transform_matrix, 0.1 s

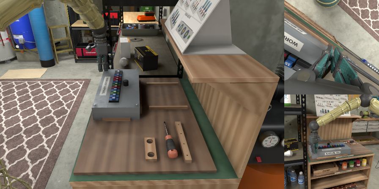R 754 234 96, 0 0 -100, 9 100 0, 8. Camera 471 -844 558, 38 77 -50, 90 -44 1
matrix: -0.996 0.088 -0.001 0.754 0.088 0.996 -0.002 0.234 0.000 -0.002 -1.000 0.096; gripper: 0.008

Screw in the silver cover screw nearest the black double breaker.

matrix: -0.887 0.463 -0.001 0.757 0.463 0.887 -0.001 0.240 0.001 -0.002 -1.000 0.095; gripper: 0.000
